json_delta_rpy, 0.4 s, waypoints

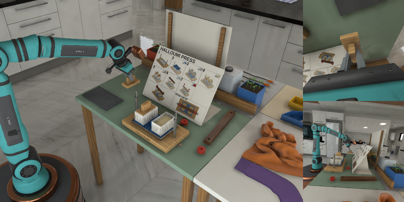R 699 115 118, 38 14 -91, -33 94 0, 17. Camera 242 -1135 913, 35 73 -59, 90 -43 0

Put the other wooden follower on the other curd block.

{"arm": {"position": {"x": 29.0, "y": -102.6, "z": 72.1}, "rotation": {"roll": -0.1, "pitch": -0.1, "yaw": 1.0}, "grip": 0.00}}
